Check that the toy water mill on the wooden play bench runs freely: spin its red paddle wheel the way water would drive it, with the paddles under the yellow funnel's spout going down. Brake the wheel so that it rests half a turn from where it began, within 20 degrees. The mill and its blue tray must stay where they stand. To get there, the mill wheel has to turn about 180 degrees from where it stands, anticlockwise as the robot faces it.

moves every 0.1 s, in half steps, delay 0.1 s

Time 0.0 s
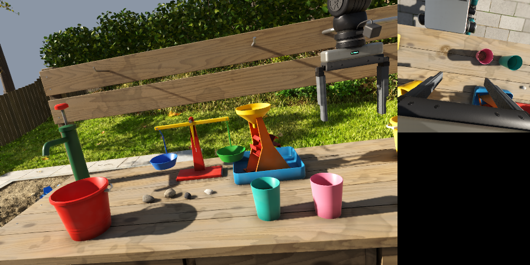C514 R593551424500600500401500513128e615457342

hold
R498500504501500503500
R496500511501500507489
R489502524501498519500
R484504541503496531486
R480506553506496540500
R480506562509496546490
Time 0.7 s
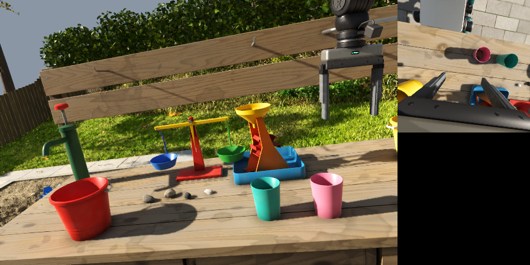C514 R591551427492600500401492512108e617458344

R478508565511496547500
R480512569512496548490
R481514572515498547500
R482516570518500546490
R484518571521502546500
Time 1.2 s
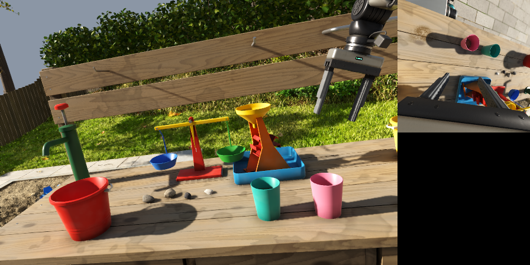C514 R587553440462592506408461507088e626463352

R485520574522504544489
R485524576524506543500
R486528579525508541491
R486532579528510541500
R485536581530512537500
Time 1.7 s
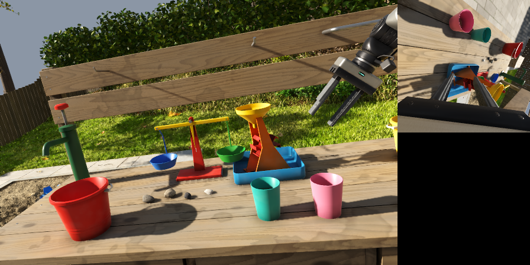C514 R584557455437575519424435502058e638471360

R482542582531516535500
R481546583533520532500
R478554586534524526500
R473562586536526522500
R468564578533526514500
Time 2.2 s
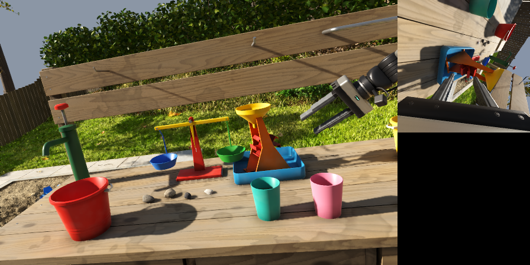C514 R580566471425552540441420493058e651485368

R471562566529526509500
R473548549521522503500
R480536532513516501500
R487522520509510500500
hold
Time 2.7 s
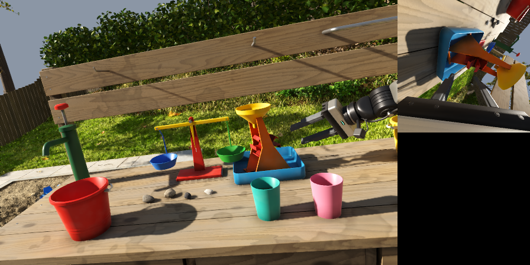C514 R575576484430538560445418487058e662506374

hold
hold
hold
R498500499
hold
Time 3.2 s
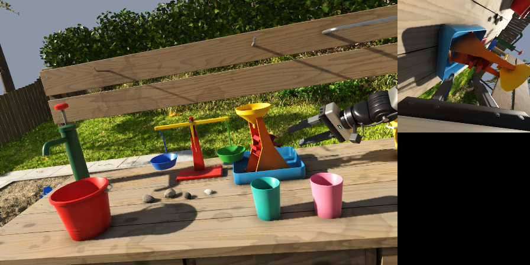C514 R574578485431537562444418486058e664511375

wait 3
R473518512
R446534523
R430542523
R436532517
R452514508500500500500
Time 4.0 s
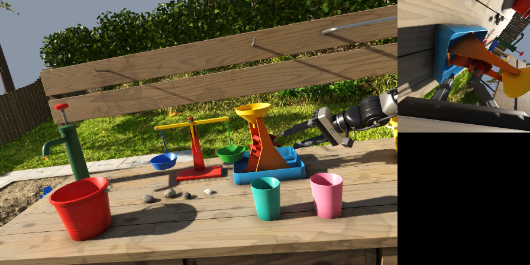C514 R567582487431537562444418486058e659515378

R467496502
R470468497
R472444493
R481436494
R494442499e480438491
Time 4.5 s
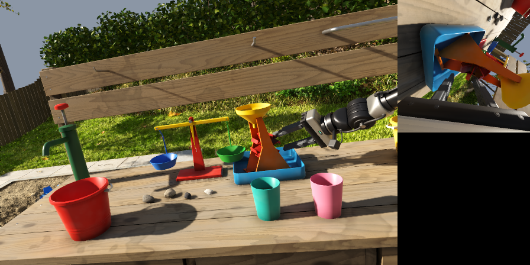C514 R559580488431537562444418486058e655516379

R502460501e483452493
hold
hold
hold
hold
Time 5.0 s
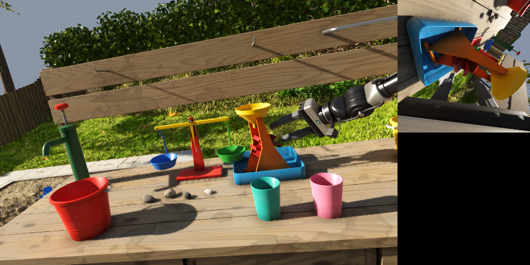C514 R559572488431537562444418487058e653508378

hold
hold
hold
hold
hold
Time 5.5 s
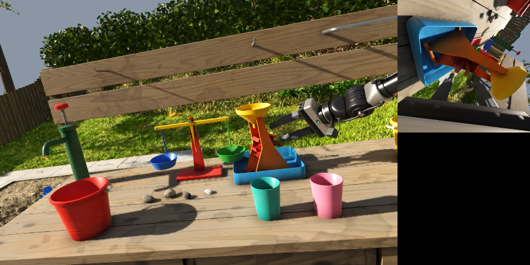C514 R559572488431537562444418486058e653508378

hold
R498520499
R496538498
R496538498
R498524499
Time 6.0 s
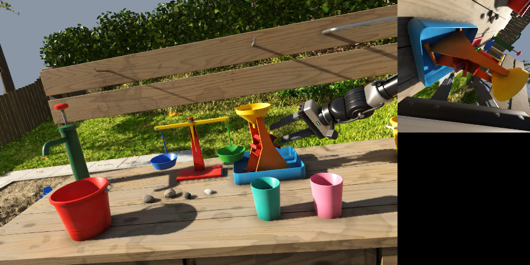C514 R558574487431537562444418486058e653510378

hold
hold
hold
hold
R504488497
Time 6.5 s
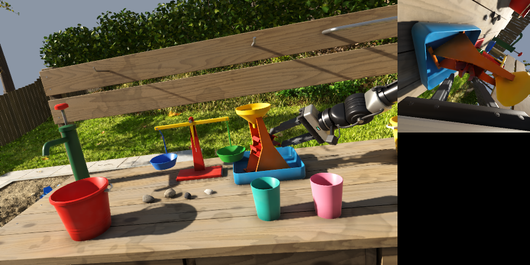C514 R558577487431537562444418486058e654514379

R510474494
R528456486
R547442478500500500531
R563426469
R570414461500500500540
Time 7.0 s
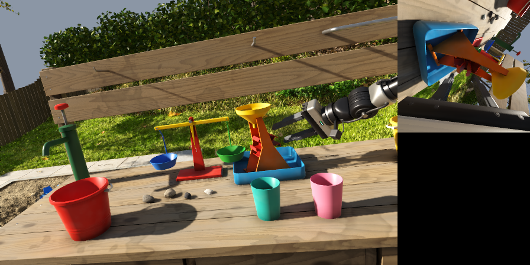C514 R562572486431537562445418486066e657508377

R569406458500500500540
R561408460
R546420466
R534438475
R520462484
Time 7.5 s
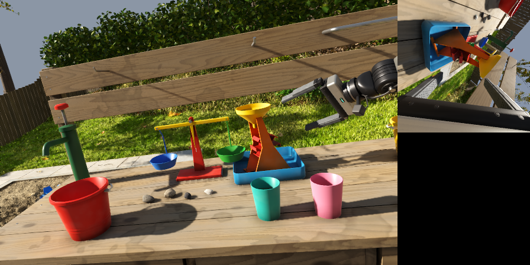C514 R574554478431536562445418486127e664490366

hold
hold
hold
hold
hold
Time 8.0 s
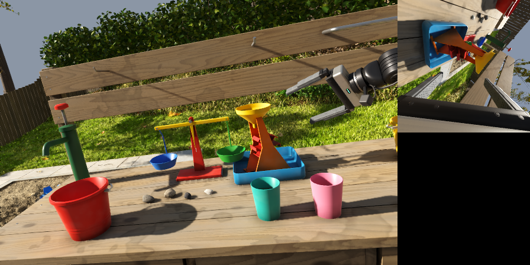C514 R577550476431537562445418486127e664485363

hold
hold
hold
hold
hold
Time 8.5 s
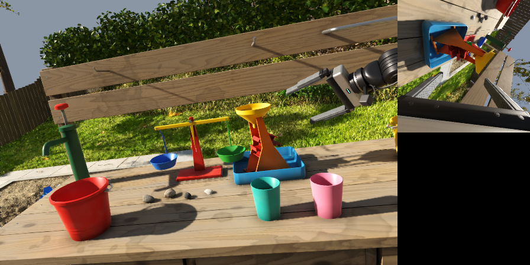C514 R577550476431537562445418486127e664485363

done
